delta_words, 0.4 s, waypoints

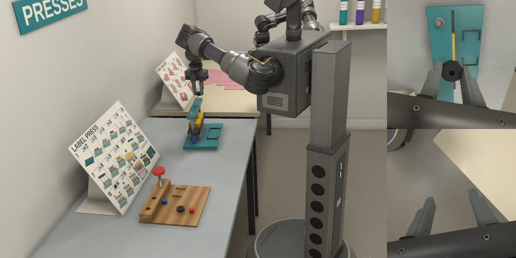R 334 767 2319, 0 100 0, -71 0 71, 52. L -44 736 1994, 1 100 -1, 91 -1 -42, 28. Base. Camera 1759, -4 43 90, 100 9 0

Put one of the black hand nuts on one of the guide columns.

R right 0 tipaway 0 L left 6 down 19 away 61 tipaway 0 close 28
